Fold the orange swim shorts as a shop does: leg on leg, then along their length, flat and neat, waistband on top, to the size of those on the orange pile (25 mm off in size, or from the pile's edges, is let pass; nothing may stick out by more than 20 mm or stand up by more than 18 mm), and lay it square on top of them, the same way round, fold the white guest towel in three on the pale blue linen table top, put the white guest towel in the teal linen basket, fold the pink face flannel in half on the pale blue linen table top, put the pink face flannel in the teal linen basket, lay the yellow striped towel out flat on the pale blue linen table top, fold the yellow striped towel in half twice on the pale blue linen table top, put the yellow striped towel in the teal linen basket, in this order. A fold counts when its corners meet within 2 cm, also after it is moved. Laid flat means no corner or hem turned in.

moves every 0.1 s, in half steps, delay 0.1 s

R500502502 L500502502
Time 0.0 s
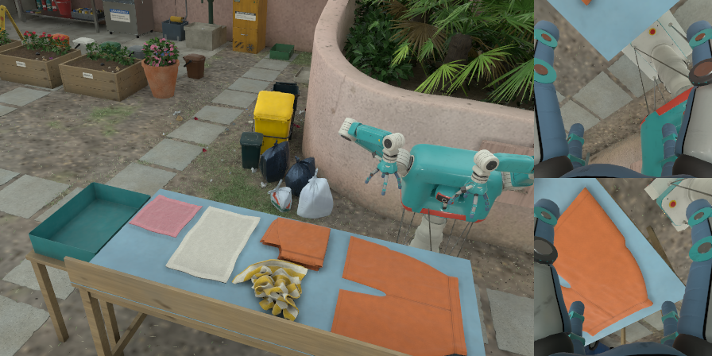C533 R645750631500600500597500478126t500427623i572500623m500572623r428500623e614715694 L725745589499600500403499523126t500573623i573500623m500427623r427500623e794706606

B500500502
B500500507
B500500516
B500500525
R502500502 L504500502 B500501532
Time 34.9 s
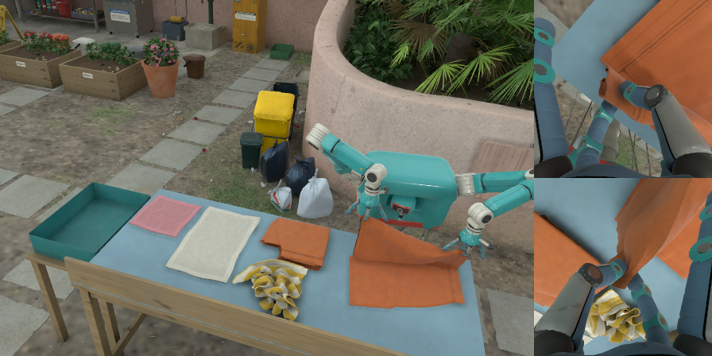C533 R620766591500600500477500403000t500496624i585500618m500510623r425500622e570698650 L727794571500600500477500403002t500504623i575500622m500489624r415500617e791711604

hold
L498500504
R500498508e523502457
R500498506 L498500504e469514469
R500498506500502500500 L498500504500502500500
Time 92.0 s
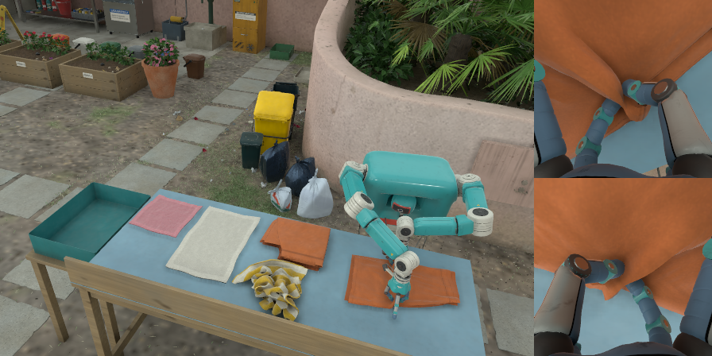C533 R647822528500600501596500473004t500493619i590500614m500510619r410500614e611747595 L662822580500600500404500527004t500507622i593500611m500490621r407500612e732749581

Ri494500504 Li495500504r505500504
Ri495500503r503500502 Li494500504r506500504
Ri495500503r504500502
Rr504500502 Lr503500502
Ri496500502 Li496500502r504500502
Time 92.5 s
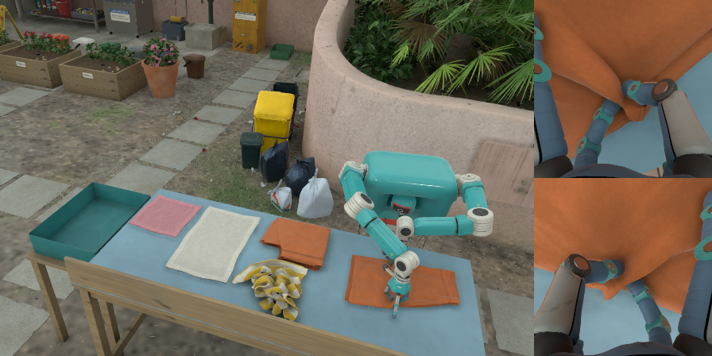C533 R647822528500600501596500473004t500493619i582500619m500510620r418500619e611747595 L662822580500600500404500527004t500507622i583500618m500490621r416500618e732749581

Rr504500502 Li496500502r504500502
Rr504500502 Li496500502
Ri497500501 Li496500502r503500502
Rr503500501 Li496500502r504500502
Ri497500502 Lr503500501
Ri496500502 Li497500501r501500500
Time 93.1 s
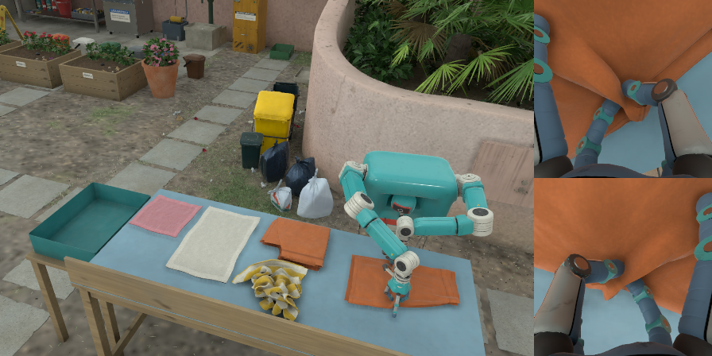C533 R647822528500600501596500473004t500493619i579500620m500510620r424500622e611747595 L662822580500600500404500527004t500507622i579500621m500490621r423500621e732749581

Li497500501r501500500
Ri498500501 Lr502500501
Ri498500501
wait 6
R532518561508482502500 L500500506
R536504559506480502500e540558493 L500490506e496512500
R540484557506478502500e540560495 L500474506e496500504
R540470557506478500500e542548499 L500460506498500500500e498490504
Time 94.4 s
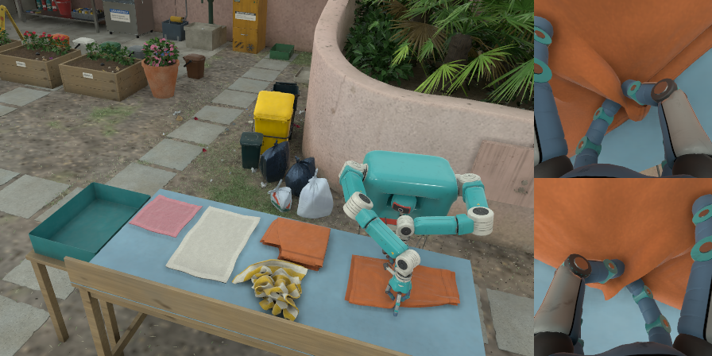C533 R647820528500600500597500474004t500493619i576500622m500510620r425500622e610747596 L662820580500600500404500527003t500507622i576500621m500491620r425500622e732748582

R546456559504478500500e550532498 L500450508m500526481e496484504
R552454558502476500500e558520500 L500450506e496484504
R556460556e566510500 L500456506e494484504
R556464552500476498500e570506500 L500464506e494490504
R558456550e570500502 L498462506e494490504
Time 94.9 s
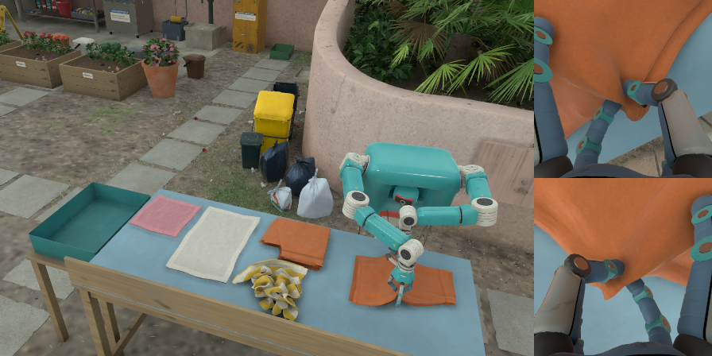C533 R647807528500600500596500473004t500493619i576500622m500510620r425500622e608746596 L662808581500600499404500527003t500507622i576500621m500491620r425500622e733737583

R560452550498474498500e574494500 L498460506e494486504
R564448550e576490502 L500458506e494486504
R566450550496474496500e574490500 L500464504e494490502
R570446548e576484502 L500464504e494490504
R570450548494474496500e576484500 L500470506e492494502
